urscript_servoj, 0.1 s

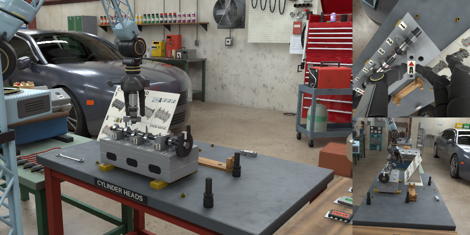R joints 44 27 16 128 -16 26 -42, 487 -256 203, 0 0 -100, 89 45 0, 14, tips 0 -20 175, 30 95 176, 0 17 178, -30 95 176. Torso joints 609. Camera -809 -1011 524, 89 39 -21, 40 -92 0
servoj([0.7759, 0.4726, 0.2746, 2.2391, -0.2862, 0.4577, -0.7405])
rq_move(232)
set_thumb([0.000, -0.020, 0.175])
set_index([0.030, 0.095, 0.176])
set_middle([0.000, 0.017, 0.178])
set_ring([-0.030, 0.095, 0.176])
set_torso([0.609])

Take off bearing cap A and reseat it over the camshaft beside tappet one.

servoj([0.7864, 0.4550, 0.2861, 2.2356, -0.2743, 0.4798, -0.7504])
rq_move(255)
set_thumb([0.000, -0.003, 0.169])
set_index([0.030, 0.095, 0.177])
set_middle([0.000, -0.007, 0.166])
set_ring([-0.030, 0.094, 0.177])
